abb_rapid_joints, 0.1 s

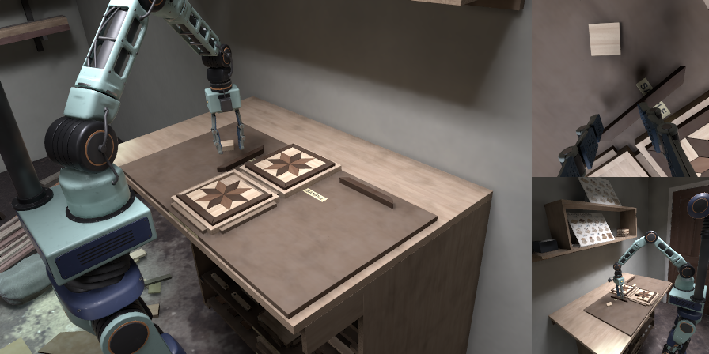R joints -22 40 4 96 -4 45 -40, 506 216 80, -1 -1 -100, 92 -38 0, 55. Torso joints 439. Base. Camera -188 -957 736, 49 71 -50, 78 -61 -10
MoveAbsJ [-22.0,40.1,3.8,95.8,-4.2,44.8,-39.7], vmax, fine, tool0;
g_MoveTo 55.0;
Set_torso [439.1];
Set_base [0.0,0.0,0.0];

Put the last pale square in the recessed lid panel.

MoveAbsJ [-27.1,46.6,2.3,83.8,-2.8,50.0,-30.2], vmax, fine, tool0;
Set_base [-0.1,0.0,0.0];
